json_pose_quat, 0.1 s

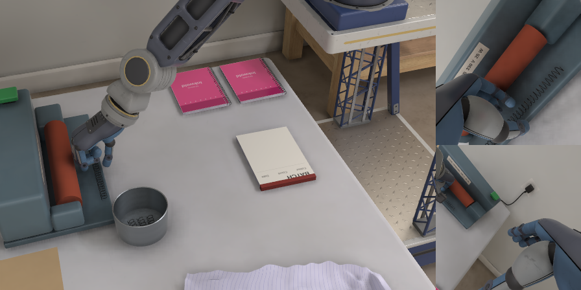R 639 123 271, 0 0 -100, 100 0 0, 81, tips 13 -10 103, 18 89 104, 3 90 105, -11 90 102. L 812 339 27, 2 0 -100, -100 0 -2, 14, tips 12 -20 105, 13 -58 106, 5 -36 62, -9 -34 56. Camera 848 1146 749, -24 -72 -66, -95 31 1
{"right": {"position": [0.639, 0.123, 0.271], "rotation": [0.000, -0.707, -0.707, 0.001], "gripper": 0.081, "thumb": [0.013, -0.010, 0.103], "index": [0.018, 0.089, 0.104], "middle": [0.003, 0.090, 0.105], "ring": [-0.011, 0.090, 0.102]}, "left": {"position": [0.812, 0.339, 0.027], "rotation": [0.005, -0.707, 0.707, -0.007], "gripper": 0.014, "thumb": [0.012, -0.020, 0.105], "index": [0.013, -0.058, 0.106], "middle": [0.005, -0.036, 0.062], "ring": [-0.009, -0.034, 0.056]}}

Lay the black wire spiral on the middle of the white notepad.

{"right": {"rotation": [0.000, -0.707, -0.707, 0.000]}, "left": {"position": [0.812, 0.340, 0.023], "gripper": 0.007, "thumb": [0.012, -0.026, 0.104], "index": [0.013, -0.054, 0.105], "ring": [-0.009, -0.034, 0.055]}}
